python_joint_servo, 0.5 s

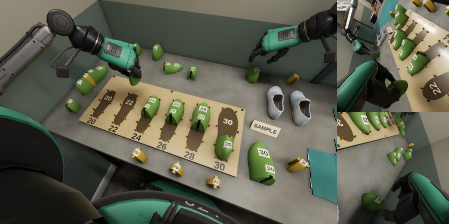R joints 83 25 -74 46 112 -67 -96, 666 -123 82, 33 7 -94, -18 98 1, 32, tips 15 15 124, 15 78 125, 6 44 74, -10 40 66, -22 39 60. L joints 1 63 10 121 92 -71 -68, 429 281 110, 35 3 -94, -9 100 0, 11, tips 15 -29 124, 16 -64 125, 7 -45 63, -10 -42 56, -22 -41 51. Torso joints 242. Base. Head 20 51. Camera 124 26 467, 49 22 -85, 34 -94 -4
right.servo_j([1.452, 0.443, -1.296, 0.811, 1.948, -1.171, -1.675])
right.gripper.move(0.032)
right.move_thumb(0.015, 0.015, 0.124)
right.move_index(0.015, 0.078, 0.125)
right.move_middle(0.006, 0.044, 0.074)
right.move_ring(-0.010, 0.040, 0.066)
right.move_little(-0.022, 0.039, 0.060)
left.servo_j([0.025, 1.105, 0.170, 2.108, 1.610, -1.245, -1.190])
left.gripper.move(0.011)
left.move_thumb(0.015, -0.029, 0.124)
left.move_index(0.016, -0.064, 0.125)
left.move_middle(0.007, -0.045, 0.063)
left.move_ring(-0.010, -0.042, 0.056)
left.move_little(-0.022, -0.041, 0.051)
torso.move(0.242)
base.move(0.000, 0.000, 0.000)
head.move(0.351, 0.893)

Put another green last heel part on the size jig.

right.servo_j([1.453, 0.444, -1.296, 0.813, 1.947, -1.170, -1.673])
right.gripper.move(0.031)
right.move_thumb(0.015, 0.014, 0.124)
right.move_middle(0.007, 0.043, 0.074)
right.move_ring(-0.010, 0.041, 0.066)
right.move_little(-0.021, 0.039, 0.060)
left.servo_j([-0.413, 0.841, 0.764, 2.153, 1.710, -1.568, -1.510])
left.gripper.move(0.000)
left.move_thumb(0.019, -0.051, 0.117)
left.move_index(0.019, -0.043, 0.118)
left.move_ring(-0.010, -0.043, 0.055)
left.move_little(-0.021, -0.041, 0.051)
head.move(0.351, 0.891)
